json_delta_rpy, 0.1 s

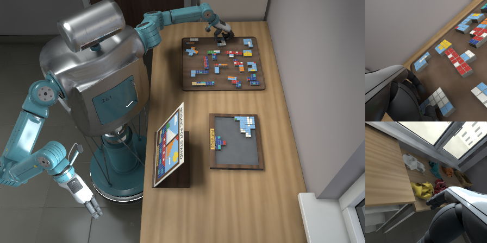R 474 -330 230, 0 0 -100, 100 0 0, 96, tips 15 -12 123, 21 106 124, 4 106 125. L 38 753 23, 0 0 -100, -56 -83 0, 16, tips 17 -25 106, 17 -69 108, 6 -43 74. Base. Camera 1015 -354 1299, -45 36 -82, 65 76 -2

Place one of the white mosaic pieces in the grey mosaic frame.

{"left": {"position": {"x": -0.1, "y": -0.1, "z": -2.6}}}
